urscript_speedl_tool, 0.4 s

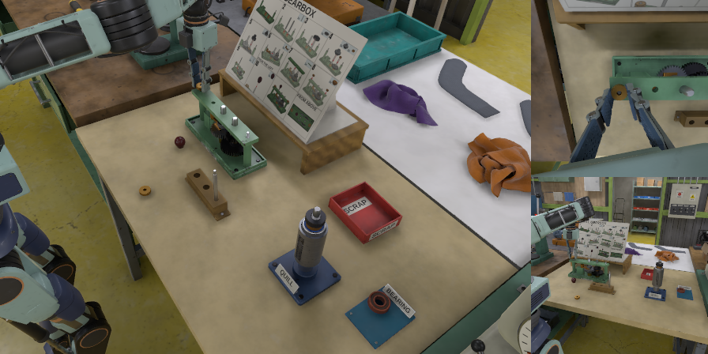R -154 680 1052, 0 100 0, 76 0 -65, 27. Base. Camera 826, 3 71 70, 100 -5 0

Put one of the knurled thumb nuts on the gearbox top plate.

speedl(in_tool([0.001, -0.001, 0.000, 0.00, 0.01, 0.96]), a=5)
rq_move(222)
set_base([0.000, 0.000, 0.000])
